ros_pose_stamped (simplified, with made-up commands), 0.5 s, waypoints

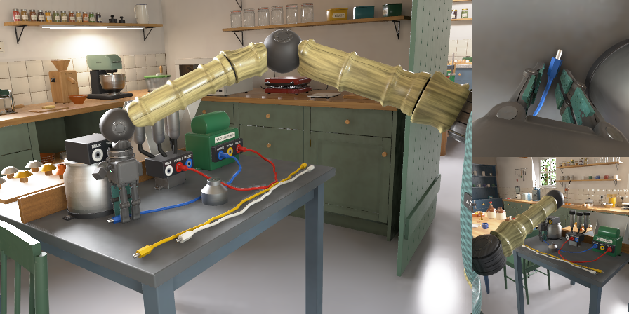R 942 -292 20, 1 0 -100, 62 -78 0, 32. Camera 626 769 433, 2 -97 -25, -100 -1 -4
pose: {position: {x: 0.9415, y: -0.2922, z: 0.0204}, orientation: {x: 0.944, y: 0.329, z: 0.002, w: 0.001}}
gripper: {position: 0.0321}

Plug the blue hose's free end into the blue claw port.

pose: {position: {x: 0.9413, y: -0.2926, z: 0.0203}, orientation: {x: 0.946, y: 0.324, z: 0.002, w: 0.001}}
gripper: {position: 0.0025}
